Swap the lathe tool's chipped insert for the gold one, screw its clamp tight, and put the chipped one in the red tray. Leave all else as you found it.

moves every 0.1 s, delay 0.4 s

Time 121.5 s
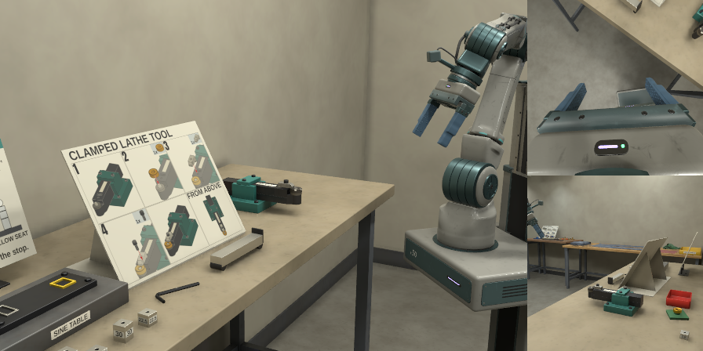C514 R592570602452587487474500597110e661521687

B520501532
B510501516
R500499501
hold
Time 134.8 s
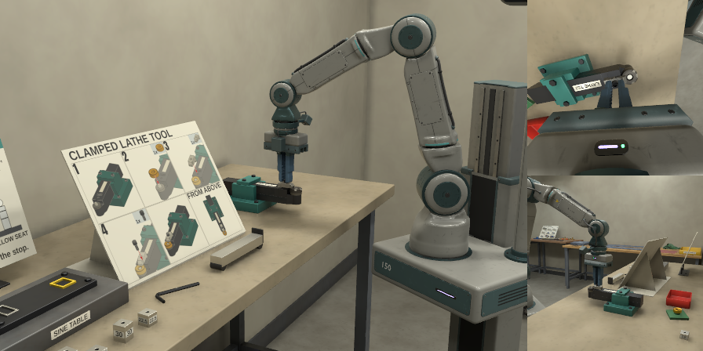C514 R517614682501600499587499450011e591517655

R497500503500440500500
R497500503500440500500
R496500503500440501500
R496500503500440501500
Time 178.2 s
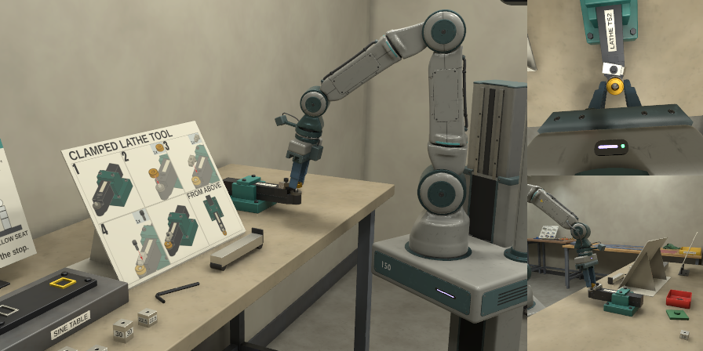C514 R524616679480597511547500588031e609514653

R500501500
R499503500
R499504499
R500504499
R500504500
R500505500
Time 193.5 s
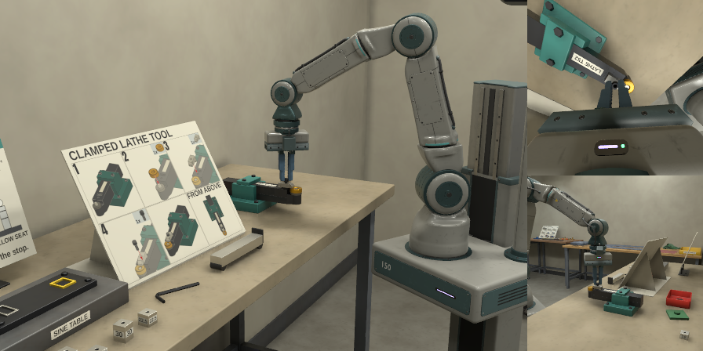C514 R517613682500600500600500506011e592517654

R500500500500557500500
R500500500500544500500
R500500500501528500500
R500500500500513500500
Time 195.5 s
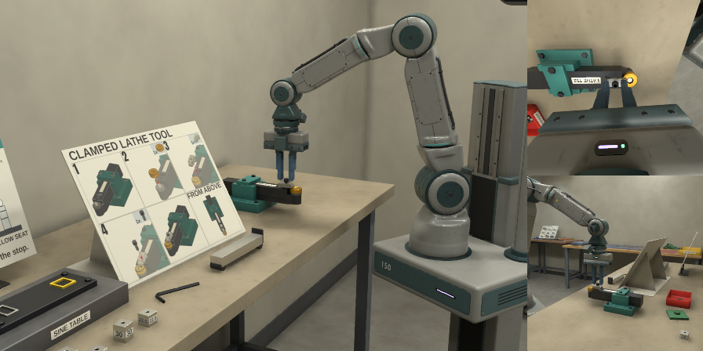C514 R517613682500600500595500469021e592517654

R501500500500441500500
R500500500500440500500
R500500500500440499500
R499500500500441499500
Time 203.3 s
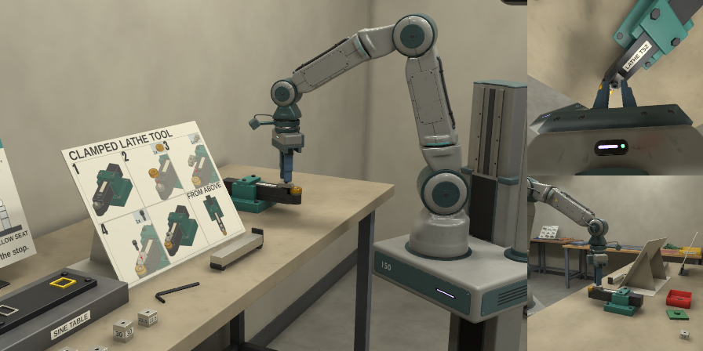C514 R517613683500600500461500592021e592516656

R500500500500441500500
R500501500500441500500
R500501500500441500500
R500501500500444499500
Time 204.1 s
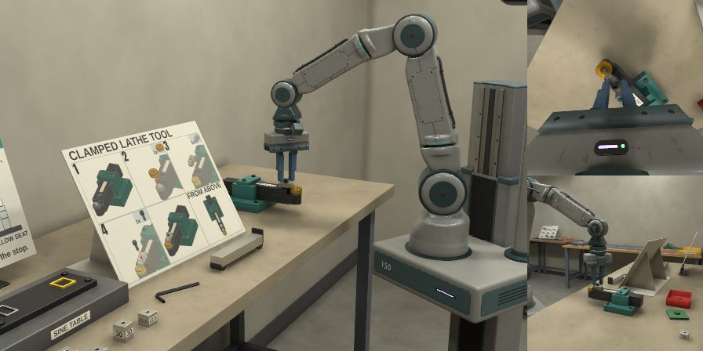C514 R517613682500600500412500453021e593516657

hold
hold
hold
hold
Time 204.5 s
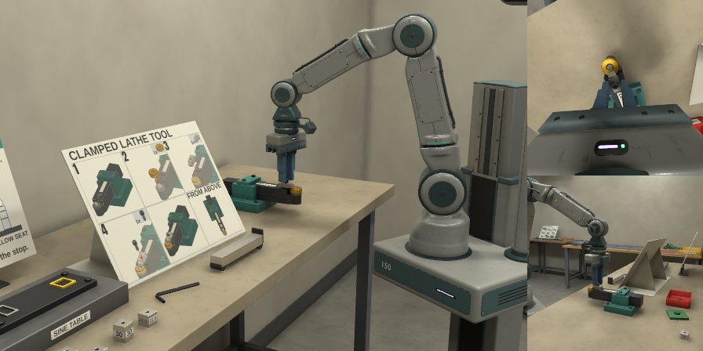C514 R517613682500600500432500427021e592516657

hold
R500500500500524501500
R500500500500547501500
R500500500500558500500
R500500500500559500500
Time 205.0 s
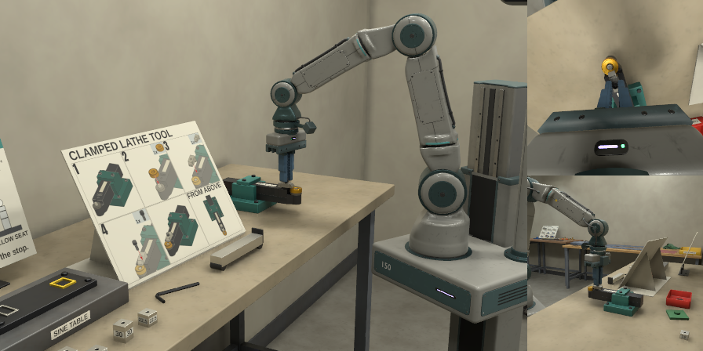C514 R517613683500600500432500427011e592516658

R500500500500559500500
R500500500500559500500
R500500500500560500500
R500500500500560501500
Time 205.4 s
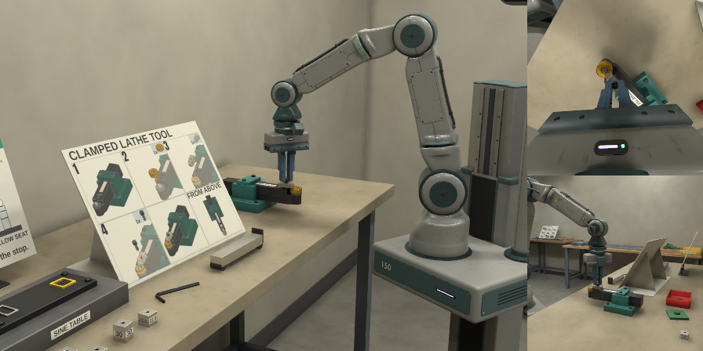C514 R517613683500600500405500470011e592516657

R500500500500559501500
R500500500500559500500
R500500500500560500500
R500500500500560500500
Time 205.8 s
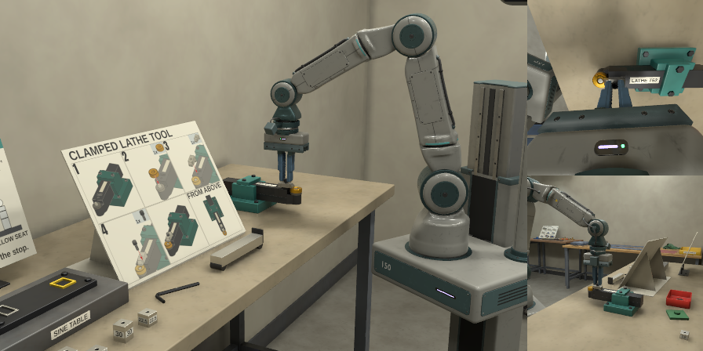C514 R517613683500600500414500550011e592517656

R500500500500559500500
R500500500500559500500
R500500500500559501500
R500500500500559501500
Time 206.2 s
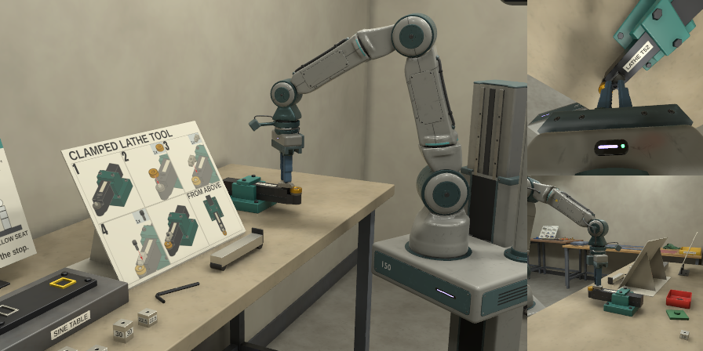C514 R517613683500600500479500598011e592517656

R500500500500560500500
R500500500500560500500
R500500500500559500500
R500500500500559500500
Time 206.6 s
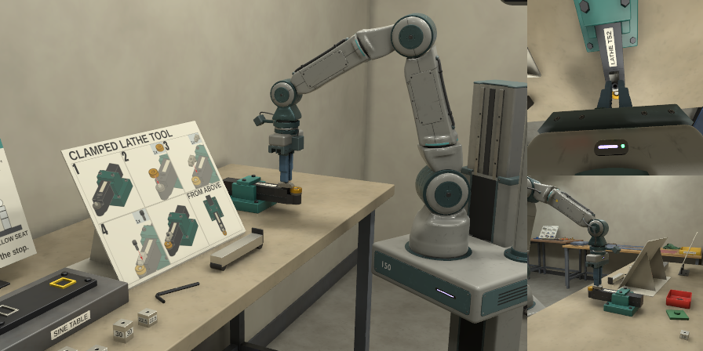C514 R517613682500600500558500581011e591517655

R500500500501559500500e501500501
R500500500501560500500
R500500500500560501500
R500500500500559501500
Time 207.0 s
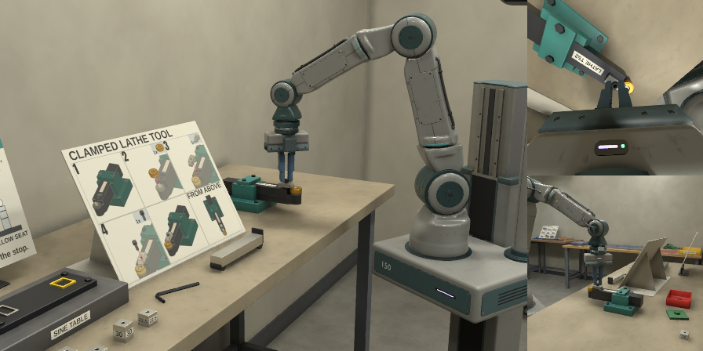C514 R517613682500600500599500511011e591517654

R500500500500558501500
R500500500500553500500
R500500500500535500500
R500500500500514500510
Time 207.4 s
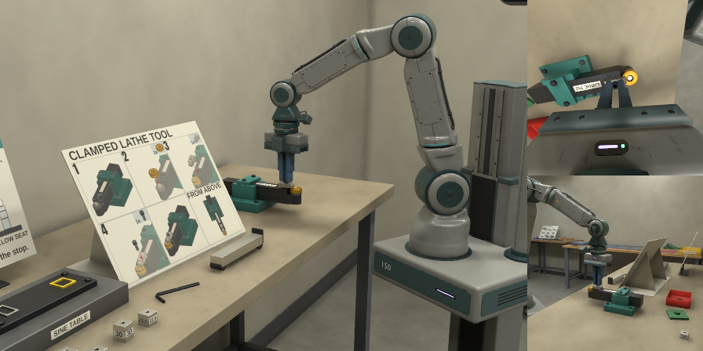C514 R517614682500600500575500434011e591517654

hold
R500500500500496500500
R500500500500477500500
R500499500500456500500
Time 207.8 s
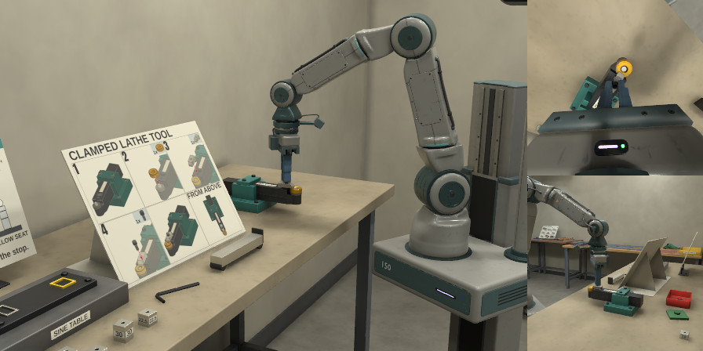C514 R517614682500600500515500401011e591517653

R500499500500443500500
R500499500500441500500
R500499500500441500500
R500499500500441500500
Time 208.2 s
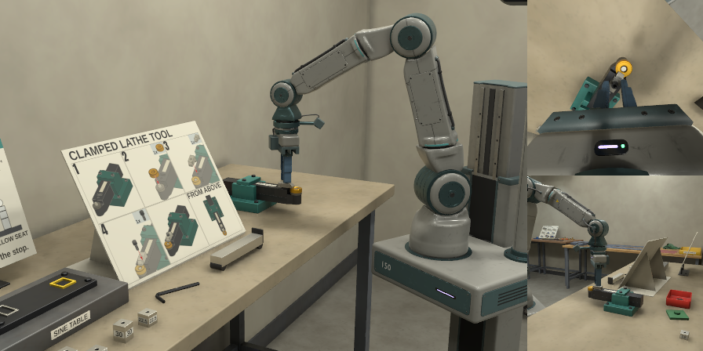C514 R517614682500600500524500403021e591517653

R500499500500441500500
R500500500500441499500
R500500500500441499500
R500500500500441500500
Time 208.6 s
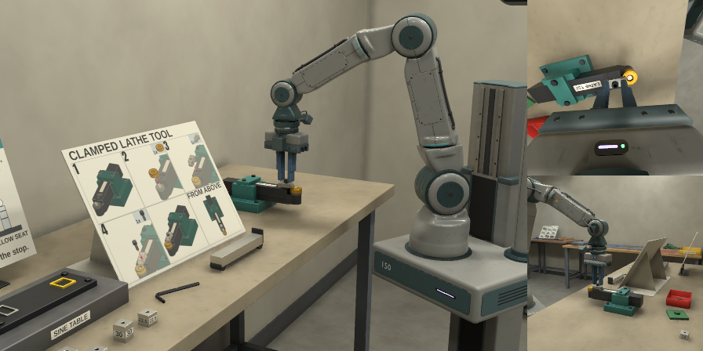C514 R517613682500600500587500451021e591517654

R500500500500441500500
R500500500500441500500
R500500500500440499500
R500499500500440499500
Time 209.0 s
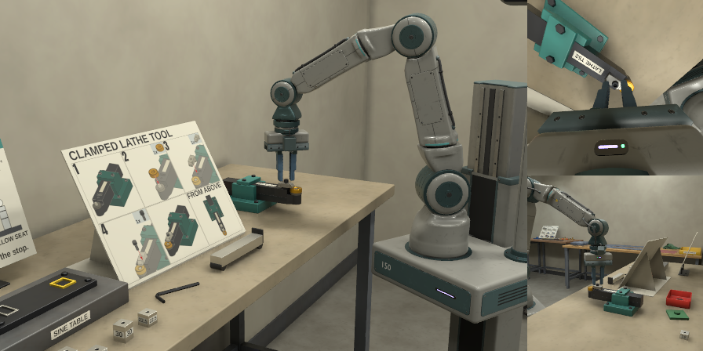C514 R517613682500600500595500531021e592517655

R500500500500441500500
R500500500500441500500
R500500500500441500500
R500500500500441500500
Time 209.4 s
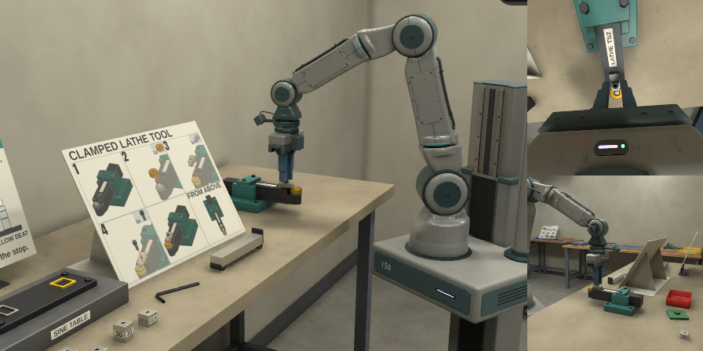C514 R517613682500600500541500591021e592517655

R500500500500441500500
R500500500500441499500
R500501500500441499500
R500501500500441500500
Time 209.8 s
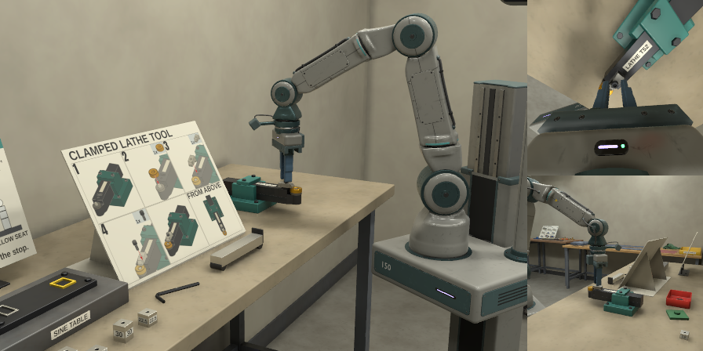C514 R517613682500600500460500592021e592517656

R500501500500441500500
R500500500500441500500
R500501500500441500500
R500501500500444500500
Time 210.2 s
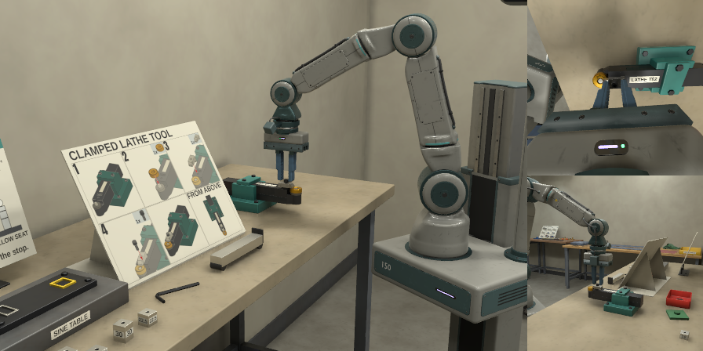C514 R517613682500600500406500533021e592517657

R500501500500463500500
hold
hold
R500499500500500500479
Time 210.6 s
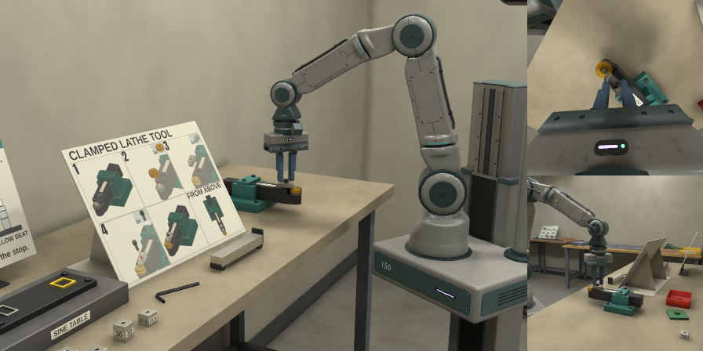C514 R517613682500600500412500453021e592517657

hold
hold
hold
hold
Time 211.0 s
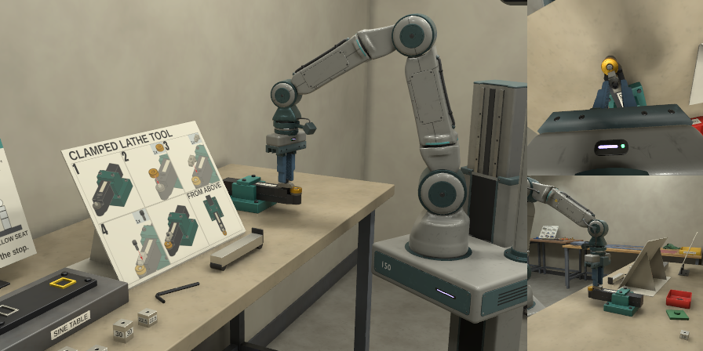C514 R517614683500600500432500427021e592517658

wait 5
R500499500500523500500
R500499500500547500500
R500499500500559501500
R499499500500559501500
R499499500500559500500
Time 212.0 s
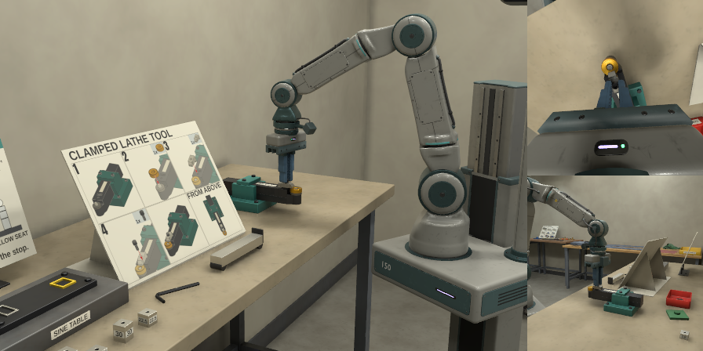C514 R517614683500600500430500428012e592517658

R499499500500559500500
R499499500500559500500
R499499500501560501500
R499499500501560501500
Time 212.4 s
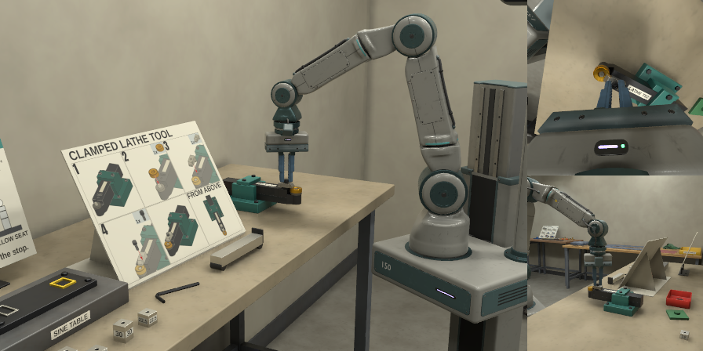C514 R517614683500600500400500501012e592517657

R499499500500559501500
R499499500500559501500
R499499500500560501500
R499499500500560501500
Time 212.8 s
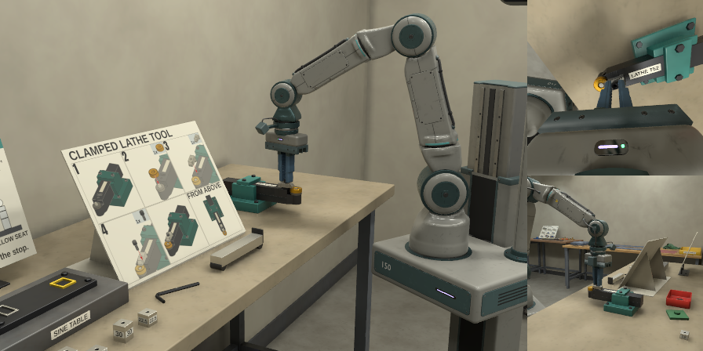C514 R517614683500600500433500575012e592517656

R499499500500559501500
R499499500500559501500
R499499500500559501500
R499499500500560501500
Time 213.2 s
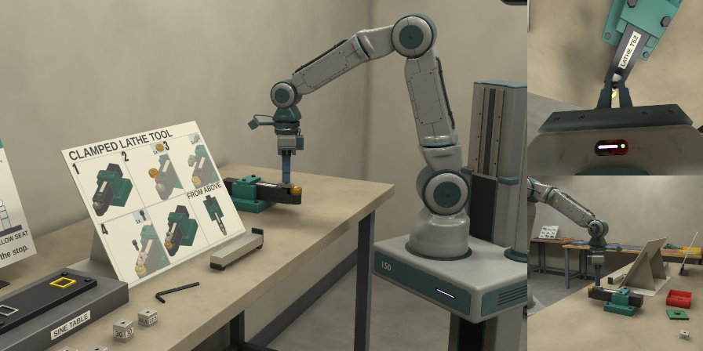C514 R517614683500600500511500599012e591517655

R499499500500560501500
R499499500500559501500
R499499500500559501500
R499499500500559501500
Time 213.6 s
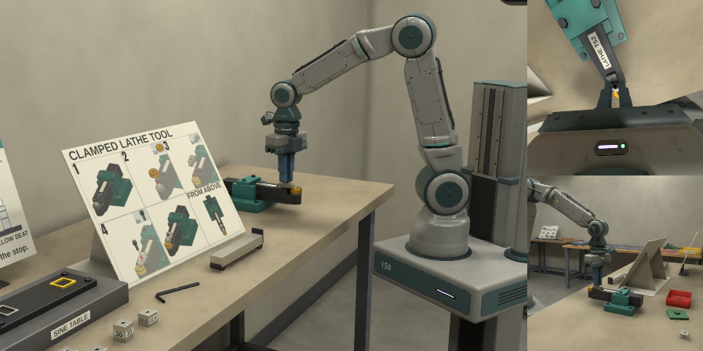C514 R517614682500600500580500559012e591517654

R499499500500560500500
R500499500500560500500
R500499500500559501500e501499501
R500499500501558501500
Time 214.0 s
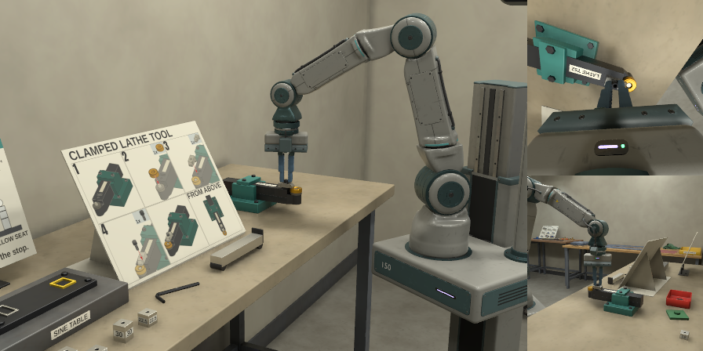C514 R517614682500600500598500480011e591517654

R500499500501553501500
R500499500500535500500
R500499500500514500510
hold
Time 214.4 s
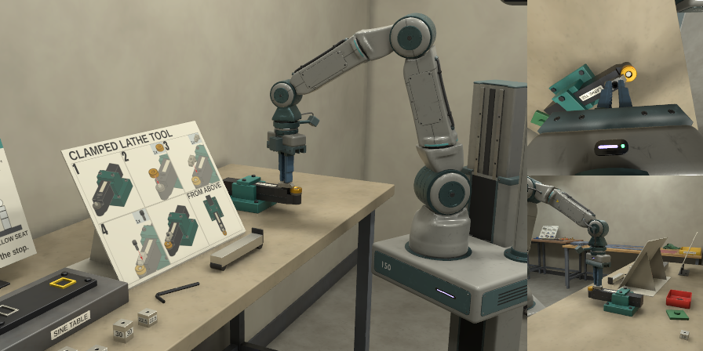C514 R517614682500600500551500414011e590517653

R500500500500500500500
hold
R500500500500496500500
R500500500500477500500
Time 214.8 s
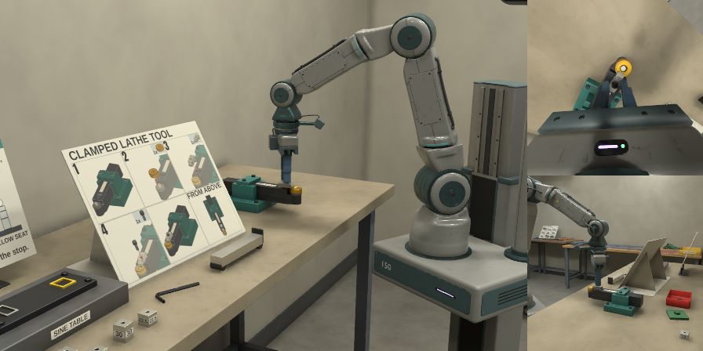C514 R517614683500600500513500401021e590517653

R500499500500456500500
R500499500500443500500
R500499500500441499500
R500500500500441499500
R500500500500441500500
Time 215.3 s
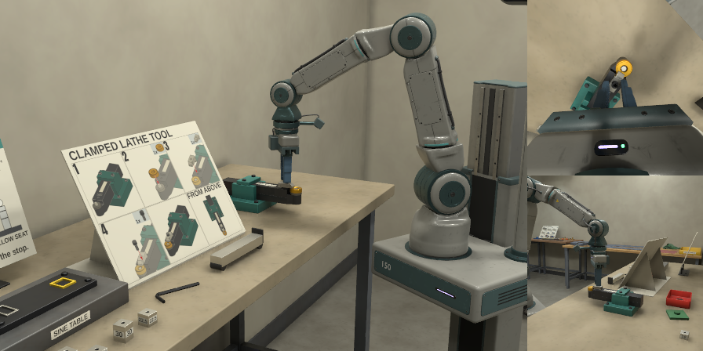C514 R517614682500600500524500403021e590517653

R500499500500441500500
R500498500500441499500
R500499500500441499500
R500500500500441499500
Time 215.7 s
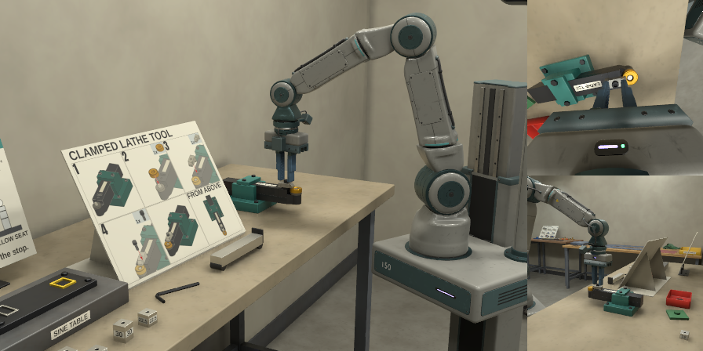C514 R517613683500600500587500450021e591517654

R501500500500441500500
R500500500500441500500
R500500500500440499500
R500500500500440499500
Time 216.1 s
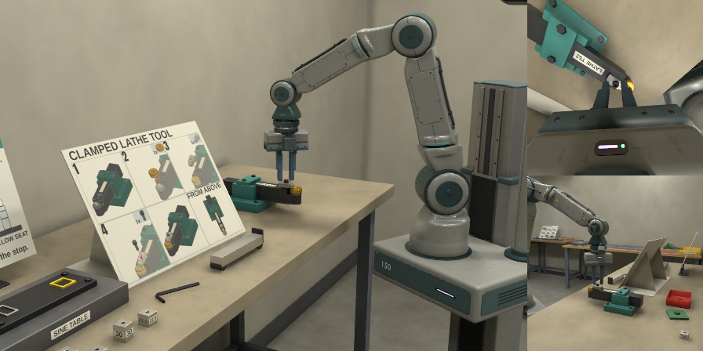C514 R517613682500600500595500531021e591516654

R499500500500441499500
R500500500500441500500
R500500500500441500500
R500500500500441499500
